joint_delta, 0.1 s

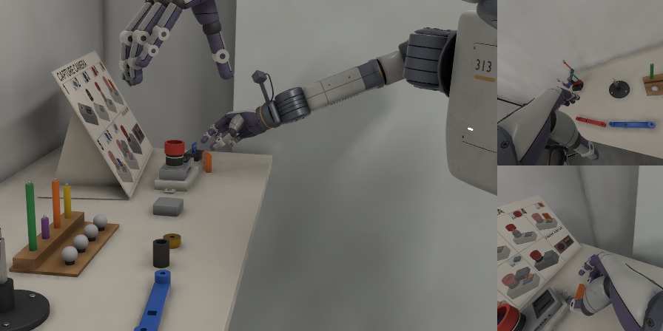R joints 95 131 -118 107 9 -23 148, 284 -735 73, 80 -5 -59, -7 -100 0, 33, tips 14 14 125, 15 79 126, 6 43 74, -10 41 63, -22 40 58. L joints 111 8 -84 73 -106 89 -116, 624 -37 346, 0 0 -100, -100 0 0, 96, tips 15 12 123, 21 -106 124, 4 -106 125, -13 -107 122, -28 -104 102. Torso joints 678. Camera 889 675 447, -43 -86 -27, -90 44 4

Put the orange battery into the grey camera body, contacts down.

R501500500499500501500501t500499500i500501500m500500500r500499502l500499501
